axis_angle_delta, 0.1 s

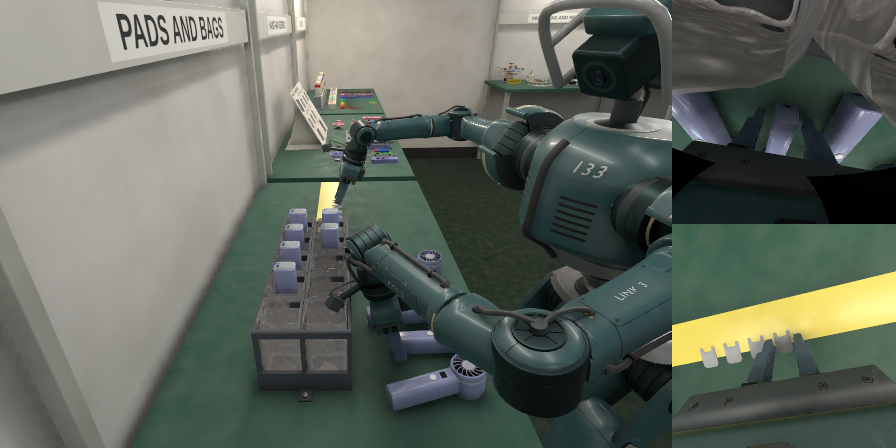R 409 -540 873, 33 -6 -94, -17 -98 0, 28. L 399 35 824, -27 5 -96, -19 -98 0, 52. Base. Camera 592 571 1351, -14 -88 -45, -99 16 -2

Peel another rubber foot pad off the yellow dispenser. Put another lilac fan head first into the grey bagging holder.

right position: 0.0 0.0 0.0; gripper: 1.6
left position: 0.0 0.0 0.1; gripper: 2.0
